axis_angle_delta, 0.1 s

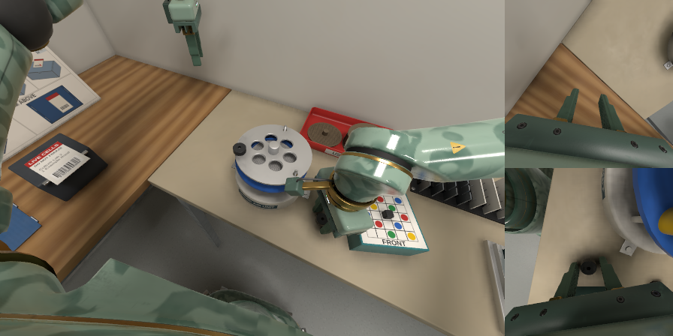R 378 -81 16, 1 0 -100, 90 43 0, 37. L 661 316 167, 1 0 -100, -93 -36 0, 37. Base. Head 17 56. Camera 205 21 408, 54 17 -83, 30 -95 0

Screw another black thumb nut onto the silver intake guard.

right position: 0.0 0.0 -0.1; gripper: 0.9
left position: 0.0 0.0 0.0; rotation: -0.22 -0.40 0.89 0.1
base: 0.0 0.0 0.0
